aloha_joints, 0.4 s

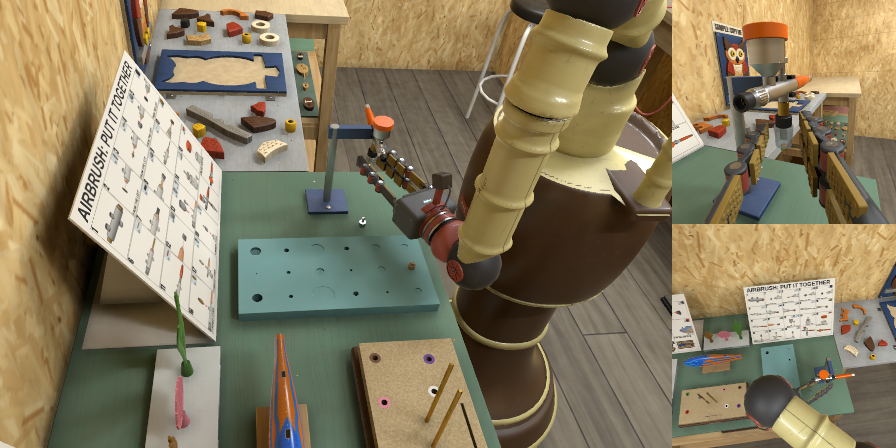R joints -48 37 39 102 -67 91 -1, 432 65 120, 43 -90 0, -90 -43 -1, 35. Torso joints 257. Base. Camera 635 855 713, -13 -72 -68, -99 9 10
[-0.836, 0.641, 0.674, 1.783, -1.176, 1.587, -0.026, 0.26, 0.257, 0.000, 0.000, 0.000]

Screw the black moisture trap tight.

[-0.592, 0.853, 0.492, 1.425, -0.724, 1.848, -0.226, 0.26, 0.257, 0.000, 0.000, 0.000]
